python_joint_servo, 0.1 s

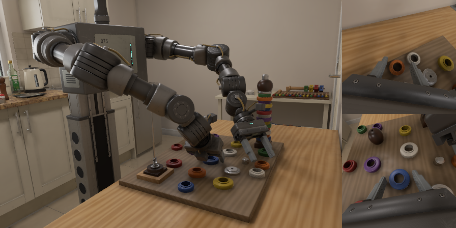R joints 81 14 -119 65 -22 37 -125, 582 -12 37, -16 70 -69, 97 23 0, 70. L joints 81 13 -115 67 -19 -15 -71, 740 41 58, 61 -39 -69, -54 -84 0, 60. Torso joints 730. Camera 989 -715 379, -61 76 -22, 78 62 -5
right.servo_j([1.418, 0.251, -2.076, 1.135, -0.383, 0.639, -2.185])
right.gripper.move(0.070)
left.servo_j([1.418, 0.223, -2.004, 1.164, -0.331, -0.266, -1.242])
left.gripper.move(0.060)
torso.move(0.730)

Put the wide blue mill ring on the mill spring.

right.servo_j([1.416, 0.257, -2.072, 1.148, -0.382, 0.625, -2.179])
right.gripper.move(0.030)
